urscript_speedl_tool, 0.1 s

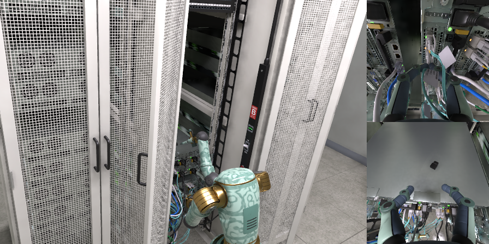R 91 906 1719, -52 59 62, 76 0 65, 40, tips 0 -26 97, 0 25 97. L 64 1209 1627, -66 2 75, 1 100 -1, 0, tips 0 6 98, 0 -4 96. Camera 1283, 4 41 91, 100 -9 0

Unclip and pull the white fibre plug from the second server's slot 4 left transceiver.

speedl(in_tool([0.000, 0.000, 0.000, 0.00, 0.00, 0.00]), a=5) # right
rq_move(131) # right
set_thumb([0.000, 0.000, 0.000]) # right
set_index([0.000, 0.000, 0.000]) # right
speedl(in_tool([-0.004, 0.002, -0.040, -0.10, -0.01, -0.05]), a=5) # left
rq_move(255) # left
set_thumb([0.000, 0.000, 0.000]) # left
set_index([0.000, 0.000, 0.000]) # left
